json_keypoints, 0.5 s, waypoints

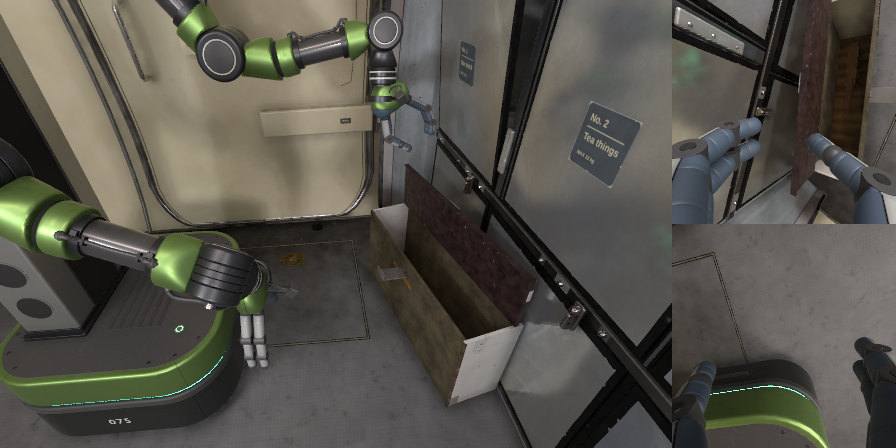R 360 -200 326, 5 4 -100, -11 -99 -5, 126, tips 0 -75 146, 12 74 147, -12 74 147. L 722 130 558, 61 -14 -78, -79 -18 -58, 44, tips 0 31 146, 12 -30 147, -12 -30 147. Camera 491 -631 872, 3 81 -59, 100 -7 -4
{"right": {"points": [354.4, -204.9, 445.7, 368.7, -127.4, 329.3, 352.1, -272.4, 322.5], "thumb": [0.0, -74.8, 145.6], "index": [11.5, 73.6, 146.7], "middle": [-11.5, 73.6, 146.7]}, "left": {"points": [649.3, 146.3, 651.9, 697.0, 124.2, 539.4, 747.4, 135.8, 576.6], "thumb": [0.0, 31.1, 145.8], "index": [11.5, -29.6, 146.8], "middle": [-11.5, -29.6, 146.8]}}

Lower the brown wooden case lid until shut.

{"right": {"points": [354.0, -205.1, 389.0, 368.5, -127.7, 272.7, 352.0, -272.7, 265.8]}, "left": {"points": [649.2, 146.0, 595.2, 696.7, 123.8, 482.6, 747.5, 135.5, 519.9], "thumb": [0.0, 31.4, 145.8], "index": [11.5, -30.0, 146.8], "middle": [-11.5, -30.0, 146.8]}}
